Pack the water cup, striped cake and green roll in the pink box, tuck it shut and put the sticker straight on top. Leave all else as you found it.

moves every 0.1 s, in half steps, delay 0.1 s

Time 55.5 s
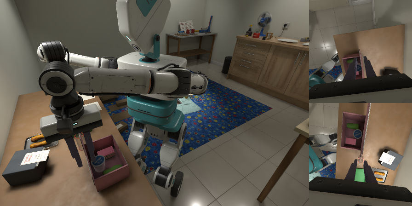C532 R417601383500600500414500450025e376552443 L449601327500600500414500449026e516549357

R501500496 L500500498 B499500499
R500500490 L500500492 B497500497
R499500485 L501500486 B494500494
R496500481500498500500 L499500482498498500500 B491500492
R495500475 L498498477498496500500 B488500490
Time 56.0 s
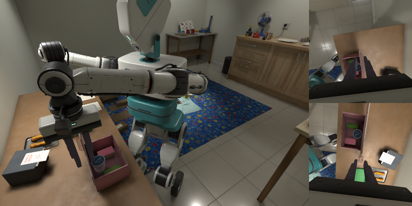C532 R416601384500600500413500450025e377552445 L448601327500600500413500450026e514550360

R496500469500496500500 L501498472 B487500488
R497500465e515492476 L502500470500498500500 B486500486
R497500463500496500500 L504502468500496500500 B486500486
R501500465500496500500 L508502469500496500500 B487500487
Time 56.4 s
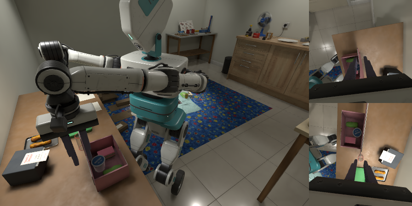C532 R415601385500600500413500451025e383551450 L446601329500600500413500452026e507553368

R503500466500496500500 L510500469500496500500 B489500489
R504500468498496500500 L512500472500494500500 B491501491
R505500474498496500500 L512500480 B493501494
R505500483500496502500 L513500486498496500500e517494485 B496500497
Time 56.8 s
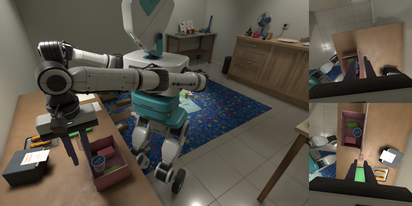C532 R415601385501600500413501451025e386551452 L447601328500600501413500451026e501555375

R506500489 L512500490e529488477
R503500493500498500500 L509500494500498500500e524490482
R503500494 Le514496489
L502500500
